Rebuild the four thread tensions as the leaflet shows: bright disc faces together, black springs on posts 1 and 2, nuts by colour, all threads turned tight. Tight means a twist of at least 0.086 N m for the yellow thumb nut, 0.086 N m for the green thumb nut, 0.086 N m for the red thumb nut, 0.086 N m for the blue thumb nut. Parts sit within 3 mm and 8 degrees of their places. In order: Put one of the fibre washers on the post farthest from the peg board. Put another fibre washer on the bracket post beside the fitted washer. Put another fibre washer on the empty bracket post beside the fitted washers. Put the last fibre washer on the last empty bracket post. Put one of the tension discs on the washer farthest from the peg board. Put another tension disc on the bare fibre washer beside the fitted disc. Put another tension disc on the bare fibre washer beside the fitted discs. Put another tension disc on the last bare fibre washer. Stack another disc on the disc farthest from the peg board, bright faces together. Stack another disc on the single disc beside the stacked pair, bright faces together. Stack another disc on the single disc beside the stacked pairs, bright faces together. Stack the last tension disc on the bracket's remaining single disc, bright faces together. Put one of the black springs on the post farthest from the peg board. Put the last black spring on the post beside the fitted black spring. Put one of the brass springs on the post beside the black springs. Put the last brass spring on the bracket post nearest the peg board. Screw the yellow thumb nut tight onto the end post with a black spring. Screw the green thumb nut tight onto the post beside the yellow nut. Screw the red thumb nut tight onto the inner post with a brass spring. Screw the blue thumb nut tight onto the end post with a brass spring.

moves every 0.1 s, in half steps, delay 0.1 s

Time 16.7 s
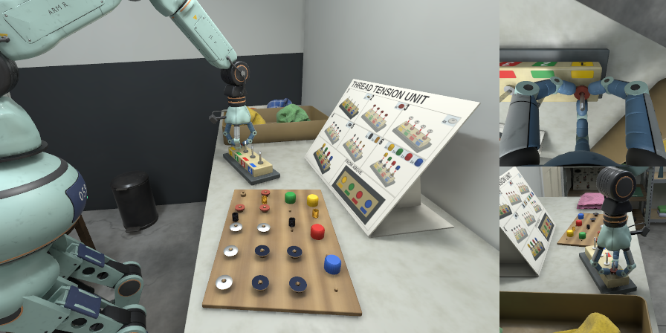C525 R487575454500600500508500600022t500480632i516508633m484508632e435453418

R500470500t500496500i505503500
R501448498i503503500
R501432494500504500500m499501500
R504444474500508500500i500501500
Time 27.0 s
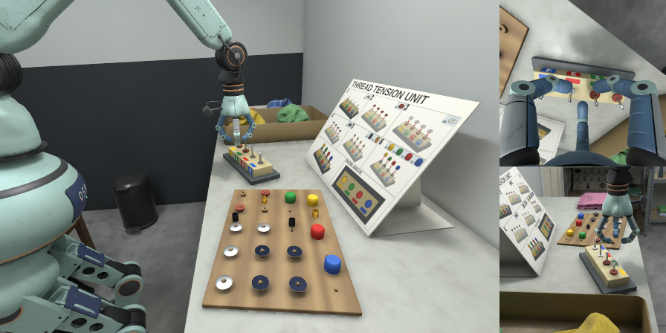C525 R487563426500600501488499599034t500475633i522512633m478513633e432438403

R516524380499468502500
R529530386500468500500
R545534391498468499500
R554536402498468499500
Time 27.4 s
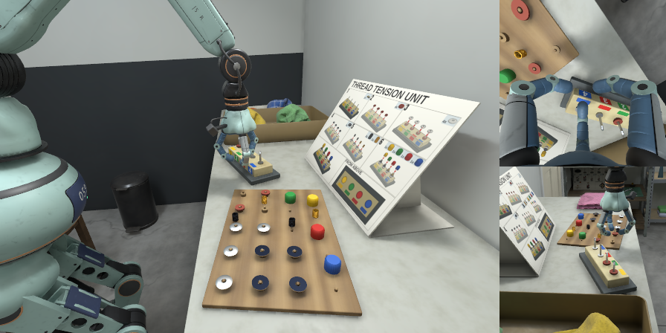C525 R491568400500600501464499593034t500475633i522512633m478513633e436438391

R560536424498468499500
R559534447498470499500
R547530470498476499500
R527524491498482499500
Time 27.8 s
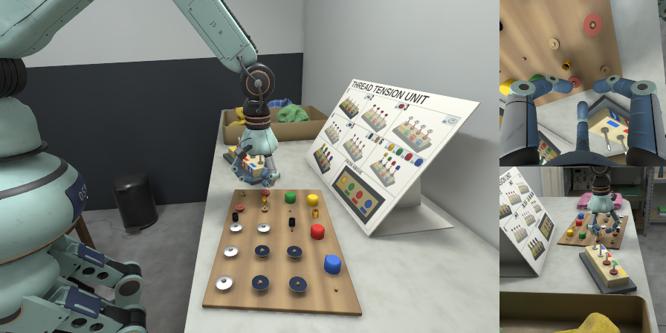C525 R504576385499600500444499583034t500475633i522512633m478513633e445447383

R512514500
hold
R500502500
hold
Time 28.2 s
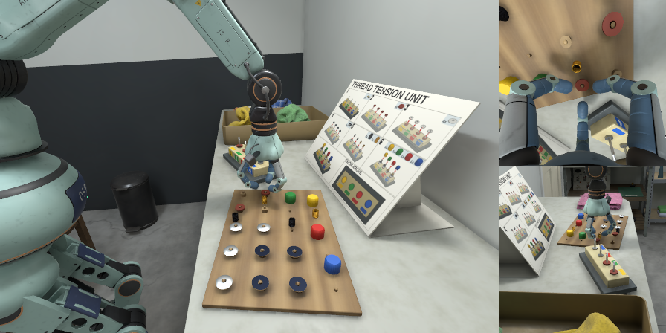C525 R506579385500600500439500579034t500475633i522512633m478513633e448452383

hold
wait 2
R502508501
R501516503
R501522503
